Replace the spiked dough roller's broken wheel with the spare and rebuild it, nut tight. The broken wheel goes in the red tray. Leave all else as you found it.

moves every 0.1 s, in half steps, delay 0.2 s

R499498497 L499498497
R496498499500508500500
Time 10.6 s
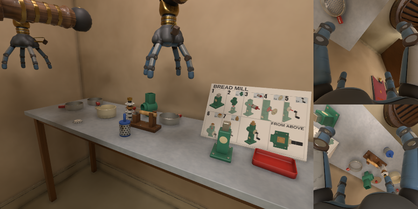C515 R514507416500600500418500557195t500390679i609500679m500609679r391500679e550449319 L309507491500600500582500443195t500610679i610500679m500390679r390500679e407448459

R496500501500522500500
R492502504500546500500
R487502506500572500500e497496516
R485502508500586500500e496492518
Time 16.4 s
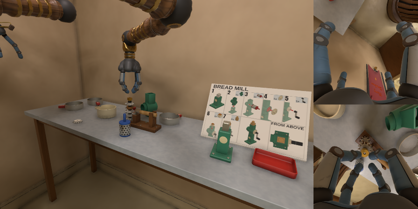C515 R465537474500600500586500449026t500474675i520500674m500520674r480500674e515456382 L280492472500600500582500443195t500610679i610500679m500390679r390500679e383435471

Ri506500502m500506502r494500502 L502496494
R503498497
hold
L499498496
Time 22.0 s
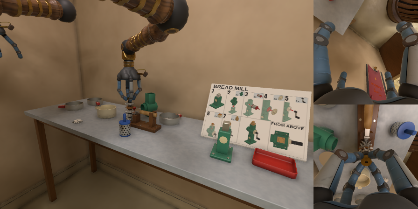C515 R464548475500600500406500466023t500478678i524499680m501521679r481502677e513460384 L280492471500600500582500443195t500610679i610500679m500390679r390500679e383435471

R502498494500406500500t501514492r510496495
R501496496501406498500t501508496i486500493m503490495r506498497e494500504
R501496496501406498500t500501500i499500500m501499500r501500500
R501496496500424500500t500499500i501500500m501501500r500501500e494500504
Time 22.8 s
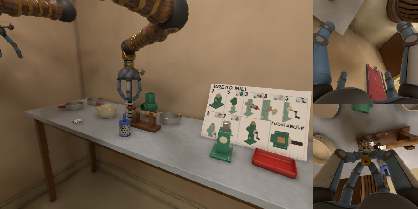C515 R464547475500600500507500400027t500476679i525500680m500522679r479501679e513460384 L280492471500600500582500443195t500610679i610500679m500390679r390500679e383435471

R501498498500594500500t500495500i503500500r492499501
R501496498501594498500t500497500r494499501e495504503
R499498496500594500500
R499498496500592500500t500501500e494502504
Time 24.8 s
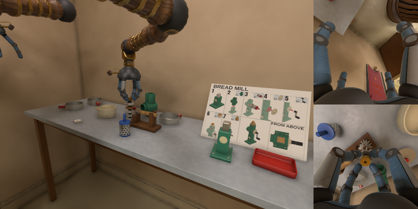C515 R464547475500600499544500590038t500471679i529500679m500529679r470500679e513461384 L280492471500600500582500443195t500610679i610500679m500390679r390500679e383434471

R501498498500592500500e494502504
R499498497500594500500
R501498496500594500500e494506504
R501498496500592500500t500505500i494500499m500495500r505500500
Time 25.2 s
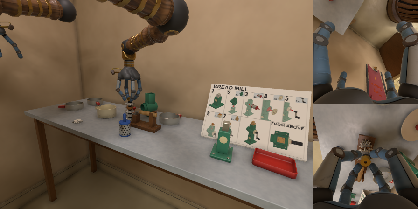C515 R464547475500600500592500538038t500471679i529500679m500529679r470500679e513461384 L280492471500600500582500443195t500610679i610500679m500390679r390500679e383435471

R501498496500592500500e494506504
R499498496501582498500t500505500i494500500r505500500
R499498496503546499500t500505500i495500500m500495500r505500500
Rt500505500i495500500m500495500r505500500
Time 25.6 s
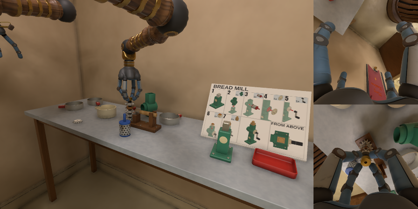C515 R464547475500600499597500476034t500473679i527500679m500527679r472500679e513462384 L280492471500600500582500443195t500610679i610500679m500390679r390500679e383435471

R501498498500500500500t500505500i494500500m499500500r505500500
Rt500502499i496500498m500496498r503500498
Rt500507496i489500494m500488494r511500494
R501500496500488500500t500511493i482500489m500480490r518500490
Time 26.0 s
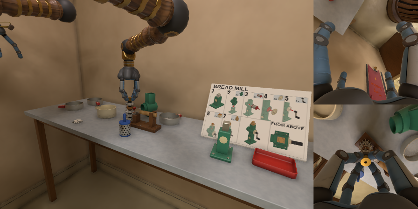C515 R464547475500600500586500449026t500478680i522500680m500524680r477500680e513462384 L280492471500600500582500443195t500610679i610500679m500390679r390500679e383435471

R501498496500452500500t500512493r518500490e497496501
R501496496500420500500t500511494m501483491r517500491
R501496496500408500500t500510494i485500491m501484491r516501491e494502504
R501496498499406502500t500510495i485500492e494496504
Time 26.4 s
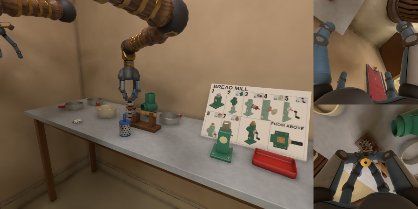C515 R464547475500600500593500464023t500479678i521500679m500522679r478500679e513462384 L280492471500600500582500443195t500610679i610500679m500390679r390500679e383435471

R501498498499406502500r515501492
R499496496500406500500m501485492
R501496496500406500500e494498504
R501498496500406500500
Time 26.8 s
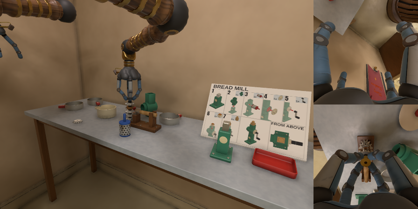C515 R464547475500600500597500526023t500479678i521500679m500522679r478500679e513461384 L280492471500600500582500443195t500610679i610500679m500390679r390500679e383435471

R501496498500408500500e495502503
R499496497500408500500e495502503
R499496497500406500500e495500503
R499496496500406500500
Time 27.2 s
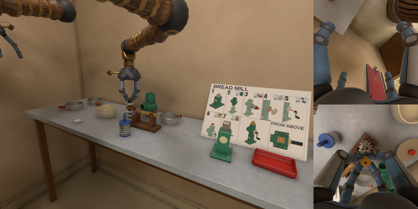C515 R464547475500600500548500588024t500479679i521500679m500522679r478500679e513461384 L280492471500600500582500443195t500610679i610500679m500390679r390500679e383435471

R501496496500406500500t500510495i486499493r514501493e494500506
R501498498500406500500
R501496498500406500500e494498504
R501496496500406500500
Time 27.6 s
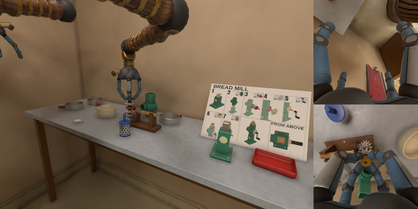C515 R464547475500600500486500599024t500479679i521500679m500522679r478500679e513460384 L280492471500600500582500443195t500610679i610500679m500390679r390500679e383435471

R499496496500406500500e494502504
R499496497500408500500m501486493
R501496498500408500500r514502493e494498504
R501498496500406500500
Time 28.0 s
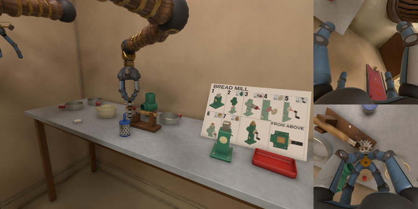C515 R464547475500600500418500558024t500479679i521499679m500522679r478500679e513460384 L280492471500600500582500443195t500610679i610500679m500390679r390500679e383435471

R501496498500406500500e495502503
R499496497500406500500
R499496496500406500500e494500504
R499496496500406500500
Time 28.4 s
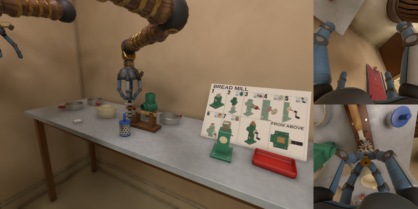C515 R464547475500600500401500489024t500479679i521499679m500522679r478500679e513460384 L280492471500600500582500443195t500610679i610500679m500390679r390500679e383435471

R501496498502406501500e497500503
R501498498502406501500
R501496496500406500500t500509495r513501493e494500504
R499496496500408500500t500504498i493500497m500493497r506500497
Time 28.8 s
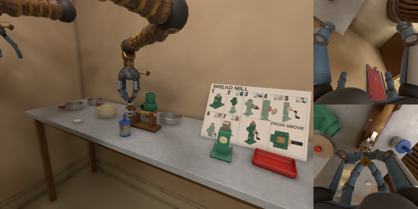C515 R464547475500600500433500426024t500479679i521499679m501522679r478500679e513460384 L280492471500600500582500443195t500610679i610500679m500390679r390500679e383435471

R501496498500408500500t500499500i501500500m501500500r500500501e494502504
R501498496500436500500m500501500r499500500
R501498496500510500500t500499500i502500500m500502500r499500500
R501498496500570500500t500498499i502500499m500502499r498501499e494504504
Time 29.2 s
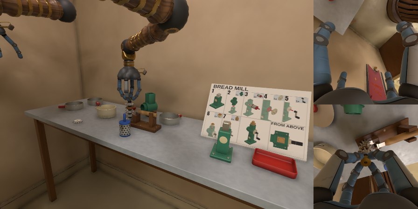C515 R464547475500600500498500400025t500478679i522499679m500523679r477500679e513459384 L280492471500600500582500443195t500610679i610500679m500390679r390500679e383435471

R501498496502592501500t500497499i503500499m500503499r497500499
R501498498502596501500t500494500i506500500m500505500r494500500e497502501
R499500496500594500500r495500500
R499496497500594500500r497500500e491504508
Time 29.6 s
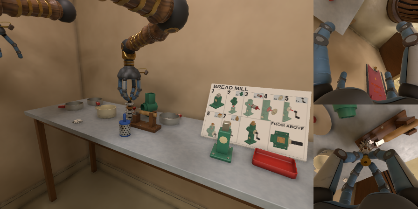C515 R464547475500600500473500404029t500476679i524499679m500525679r475500679e513460384 L280492471500600500582500443195t500610679i610500679m500390679r390500679e383435471

R499498497500594500500t500499500i501501500
R501498496500592500500e494502504
R501500496500592500500
R501496498500594500500e494500504
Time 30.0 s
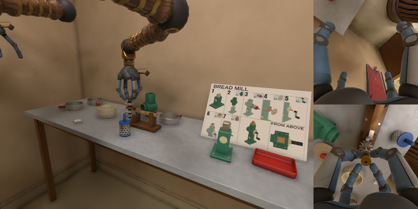C515 R464547475500600500411500454039t500470679i530499679m500529679r471500679e513460384 L280492471500600500582500443195t500610679i610500679m500390679r390500679e383434471

R499498496500594500500
R501498496500594500500e494506504
R501498496500594500500
R501498498500592500500e495504503
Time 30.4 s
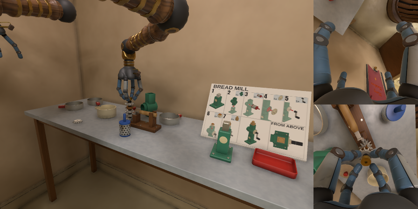C515 R464547475500600500401500516039t500470679i529500679m500529679r471500679e513460384 L280492471500600500582500443195t500610679i610500679m500390679r390500679e383435471

R499498497500592500500
R501498498500594500500e494502504
R501498496500594500500
R501498496500592500500e494502504
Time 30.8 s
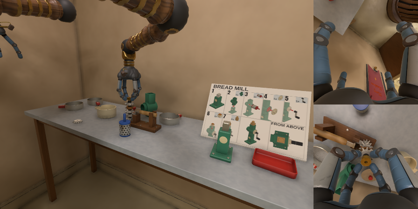C515 R464547475500600500444500583039t500470679i529500679m500529679r471500679e513460384 L280492471500600500582500443195t500610679i610500679m500390679r390500679e383435471

R499498496500592500500
R499498496502594501500e497506503
R501498496502594501500
R501498496500594500500e494502506
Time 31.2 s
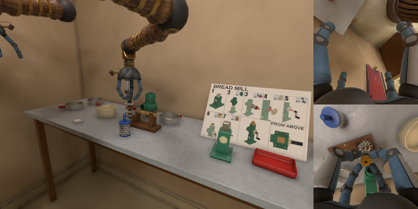C515 R464547475500600499503501600039t500470679i529500679m500529679r471500679e513460384 L280492471500600500582500443195t500610679i610500679m500390679r390500679e383434471

R501498496500594500500
R501498498500592500500
R501498498500592500500e495506503
R499498496500594500500
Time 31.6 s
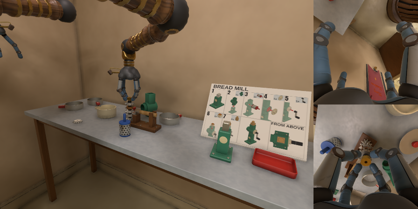C515 R464547475500600500576500565039t500470679i529500679m500529679r471500679e513460384 L280492471500600500582500443195t500610679i610500679m500390679r390500679e383435471

R499498496500594500500t500501500i499500500m500498500e494504504
R501500496500592500500t500505500i495500500m500494500r504500500
R501498496501592498500e494502504
R499498496501576498500t500505500i494500500m500494500r504500500
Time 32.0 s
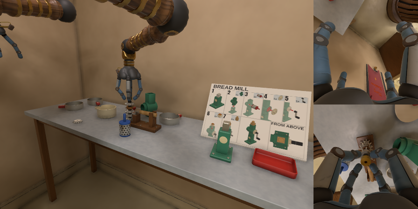C515 R464547475500600499600500499039t500470679i529500679m500529679r471500679e513461384 L280492471500600500582500443195t500610679i610500679m500390679r390500679e383435471

R499498497502538501500t500505500i494500500m500494500r505500500
Rt500505500i494500500m500494500r505500500
R501498496500500500500t500501500i499500499m499499499r505500500
Rt500502499i496500498m499495498r502500499
